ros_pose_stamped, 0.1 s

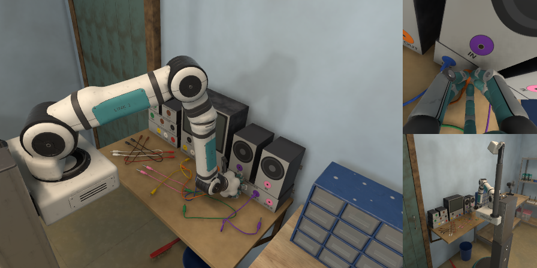R 649 -215 60, 83 -3 -56, -21 -94 -26, 17, tips 0 -16 147, 15 -5 147, 10 13 147, -9 14 147, -17 -6 148. Base. Camera -96 -623 853, 63 55 -55, 69 -72 7
pose: {position: {x: 0.6492, y: -0.2147, z: 0.0600}, orientation: {x: -0.870, y: 0.156, z: -0.463, w: 0.065}}
gripper: {position: 0.0166}
thumb: {thumb_x: 0.0000, thumb_y: -0.0158, thumb_z: 0.1467}
index: {index_x: 0.0154, index_y: -0.0052, index_z: 0.1472}
middle: {middle_x: 0.0096, middle_y: 0.0130, middle_z: 0.1470}
ring: {ring_x: -0.0095, ring_y: 0.0141, ring_z: 0.1473}
little: {little_x: -0.0167, little_y: -0.0057, little_z: 0.1476}
base: {forward: 0.0000, left: 0.0000, turn_left: 0.000}

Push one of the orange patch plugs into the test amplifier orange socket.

pose: {position: {x: 0.6524, y: -0.2151, z: 0.0614}, orientation: {x: -0.861, y: 0.152, z: -0.481, w: 0.065}}
gripper: {position: 0.0159}
thumb: {thumb_x: 0.0000, thumb_y: -0.0153, thumb_z: 0.1467}
index: {index_x: 0.0149, index_y: -0.0050, index_z: 0.1474}
middle: {middle_x: 0.0093, middle_y: 0.0129, middle_z: 0.1469}
ring: {ring_x: -0.0125, ring_y: -0.0109, ring_z: 0.1343}
little: {little_x: -0.0017, little_y: 0.0163, little_z: 0.1336}
base: {forward: 0.0001, left: 0.0000, turn_left: 0.000}
